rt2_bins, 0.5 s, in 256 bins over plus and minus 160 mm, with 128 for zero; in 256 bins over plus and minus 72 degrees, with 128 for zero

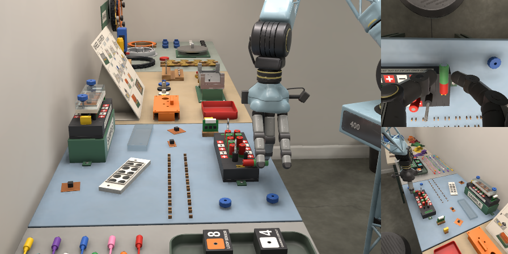R 434 -86 84, 2 4 -100, 38 93 5, 22, tips 0 -24 175, 30 122 160, 0 21 178, -30 124 157. Camera 1043 862 558, -37 -86 -35, -92 39 0

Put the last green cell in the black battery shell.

0 128 128 128 128 128 129 217 128 128 128 128 127 129 128 128 128 128 128 128
